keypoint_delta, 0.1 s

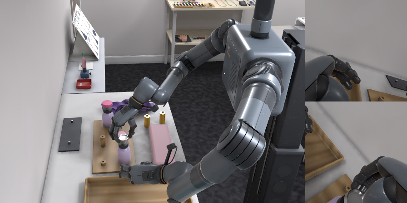R -95 864 1157, 0 100 0, -90 0 -43, 36, tips 16 21 123, 26 72 124, 6 75 125, -14 43 56. L -48 869 986, -31 50 81, 93 0 36, 56, tips 17 -10 124, 27 -82 125, 6 -83 124, -13 -40 67. Base. Camera 1002, 1 51 86, 100 -2 0

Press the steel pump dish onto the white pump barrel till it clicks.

R500499501504501502496501498t500499499i500503500m500503500r500500500 L500500500504500502496500498t500501500i500500500m500500500r500500500 B500500500
